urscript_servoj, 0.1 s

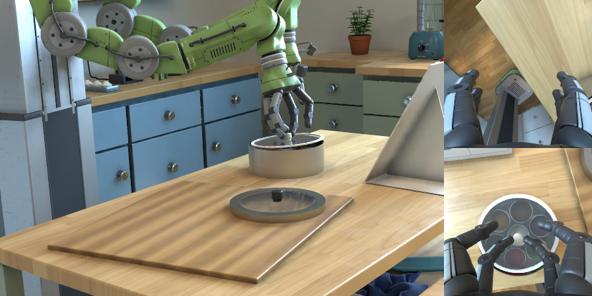R joints -36 16 41 50 124 120 -79, 567 72 99, 29 -12 -95, -33 -94 1, 60, tips 18 -38 139, 18 38 139, -18 17 149, -18 -15 148. L joints 25 -23 79 59 117 152 -135, 432 361 127, -1 0 -100, 69 -73 0, 126, tips 18 74 147, 18 -74 147, -18 -74 147, -18 74 147. Torso joints 783. Base. Camera 1224 -1503 446, -46 86 -22, 89 46 -5
servoj([-0.6244, 0.2719, 0.7167, 0.8809, 2.1656, 2.0873, -1.3727]) # right
rq_move(133) # right
set_thumb([0.018, -0.038, 0.139]) # right
set_index([0.018, 0.038, 0.139]) # right
set_middle([-0.018, 0.017, 0.149]) # right
set_ring([-0.018, -0.015, 0.148]) # right
servoj([0.4328, -0.4052, 1.3704, 1.0259, 2.0357, 2.6471, -2.3500]) # left
rq_move(0) # left
set_thumb([0.018, 0.074, 0.147]) # left
set_index([0.018, -0.074, 0.147]) # left
set_middle([-0.018, -0.074, 0.147]) # left
set_ring([-0.018, 0.074, 0.147]) # left
set_torso([0.783])
set_base([0.000, 0.000, 0.0000])

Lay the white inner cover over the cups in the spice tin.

servoj([-0.6306, 0.2685, 0.7099, 0.8820, 2.1691, 2.0816, -1.3630]) # right
set_middle([-0.018, 0.007, 0.146]) # right
set_ring([-0.018, -0.006, 0.145]) # right
servoj([0.4330, -0.4045, 1.3696, 1.0256, 2.0360, 2.6468, -2.3498]) # left
set_base([0.000, 0.000, 0.0001])
